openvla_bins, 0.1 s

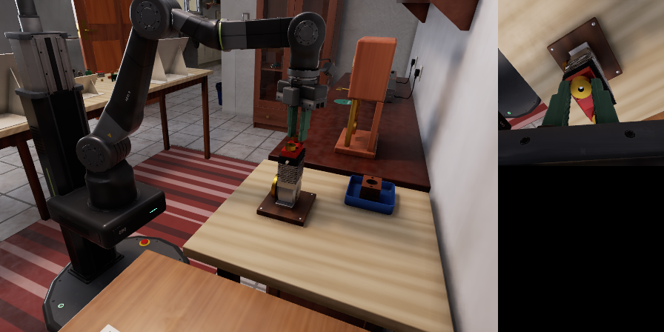R 116 -78 733, -2 90 44, 66 35 -67, 23. Base. Camera 448, 2 -89 -45

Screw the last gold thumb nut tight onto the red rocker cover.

128 128 128 127 164 146 37 128 128 128
